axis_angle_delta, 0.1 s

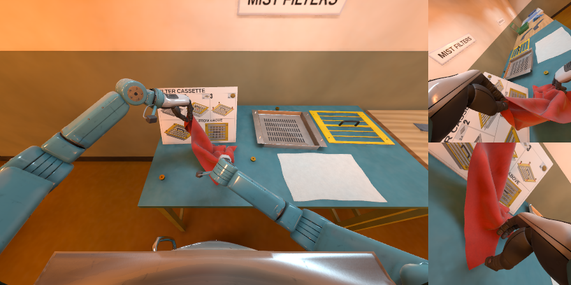R 432 -39 42, 1 0 -100, 98 -22 1, 56, tips 15 11 124, 21 82 125, 4 82 125. L 556 104 258, 15 -21 -97, -55 79 -26, 0, tips 14 -39 125, 19 -49 125, 5 -47 125. Base. Head 0 50. Camera 107 0 638, 64 0 -77, 0 -100 0

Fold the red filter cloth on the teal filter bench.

right position: 0.0 0.3 -1.6; rotation: 0.02 0.03 1.00 2.4; gripper: 5.6; thumb: 0.0 0.0 -0.1; index: 0.0 -0.1 0.0; middle: 0.0 0.0 0.0
left position: 0.0 0.0 0.0; thumb: 0.3 -2.0 -0.8; index: 0.1 1.3 -0.6; middle: -0.1 0.6 -0.3
head: -0.2 0.0
